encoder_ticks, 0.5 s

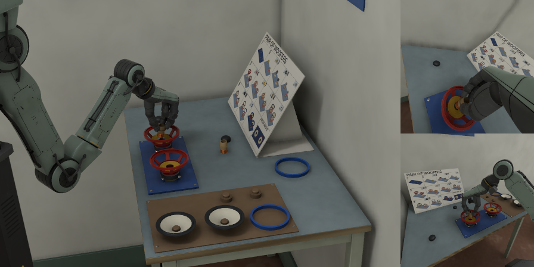R joints 20 8 124 2 -94 2, 560 -143 96, 3 4 -100, 94 -35 1, 13, tips 20 39 148, 31 71 150, 8 71 150, -13 52 68. Torso joints 590. Base. Camera -947 -1022 999, 79 39 -48, 42 -91 -5
2275,2141,3456,2069,976,2071,13,20,39,148,31,71,150,8,71,150,-13,52,68,590,0,0,2048

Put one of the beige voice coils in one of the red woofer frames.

2295,2102,3472,2105,1043,2079,0,20,48,147,30,66,148,8,68,149,-13,52,68,590,0,0,2048
